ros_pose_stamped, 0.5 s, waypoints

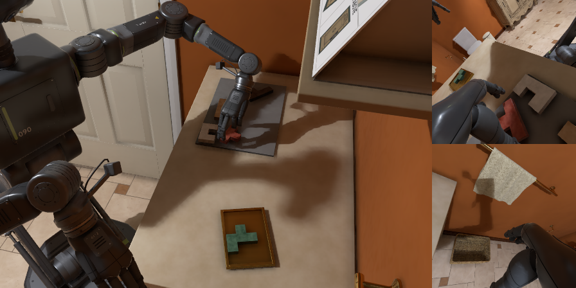R 598 -138 258, 0 0 -100, 100 0 0, 96, tips 15 -12 123, 21 106 124, 4 106 125, -13 107 122, -28 104 102. L 330 506 51, 0 -2 -100, -22 98 -2, 95, tips 15 8 124, 23 -102 126, 6 -102 126, -10 -40 66, -22 -39 59. Base. Camera 984 -307 970, -48 54 -69, 75 66 0
right_pose: {position: {x: 0.5977, y: -0.1379, z: 0.2578}, orientation: {x: -0.707, y: -0.707, z: 0.001, w: 0.000}}
right_gripper: {position: 0.0960}
right_thumb: {thumb_x: 0.0149, thumb_y: -0.0120, thumb_z: 0.1231}
right_index: {index_x: 0.0211, index_y: 0.1056, index_z: 0.1242}
right_middle: {middle_x: 0.0039, middle_y: 0.1063, middle_z: 0.1253}
right_ring: {ring_x: -0.0125, ring_y: 0.1067, ring_z: 0.1216}
right_little: {little_x: -0.0282, little_y: 0.1043, little_z: 0.1022}
left_pose: {position: {x: 0.3303, y: 0.5057, z: 0.0513}, orientation: {x: 0.108, y: -0.994, z: 0.011, w: 0.002}}
left_gripper: {position: 0.0952}
left_thumb: {thumb_x: 0.0150, thumb_y: 0.0084, thumb_z: 0.1241}
left_index: {index_x: 0.0233, index_y: -0.1019, index_z: 0.1256}
left_middle: {middle_x: 0.0060, middle_y: -0.1017, middle_z: 0.1257}
left_ring: {ring_x: -0.0096, ring_y: -0.0398, ring_z: 0.0658}
left_little: {little_x: -0.0217, little_y: -0.0394, little_z: 0.0593}
base: {forward: 0.0000, left: 0.0000, turn_left: 0.000}

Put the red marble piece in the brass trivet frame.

right_pose: {position: {x: 0.5977, y: -0.1377, z: 0.2578}, orientation: {x: -0.707, y: -0.707, z: 0.001, w: 0.000}}
left_pose: {position: {x: 0.3304, y: 0.5054, z: 0.0268}, orientation: {x: 0.108, y: -0.994, z: 0.011, w: 0.002}}
left_gripper: {position: 0.0951}
left_thumb: {thumb_x: 0.0150, thumb_y: 0.0084, thumb_z: 0.1247}
left_index: {index_x: 0.0233, index_y: -0.1019, index_z: 0.1257}
left_middle: {middle_x: 0.0060, middle_y: -0.1019, middle_z: 0.1257}
left_ring: {ring_x: -0.0097, ring_y: -0.0403, ring_z: 0.0652}
left_little: {little_x: -0.0215, little_y: -0.0395, little_z: 0.0594}
base: {forward: 0.0001, left: -0.0005, turn_left: 0.000}
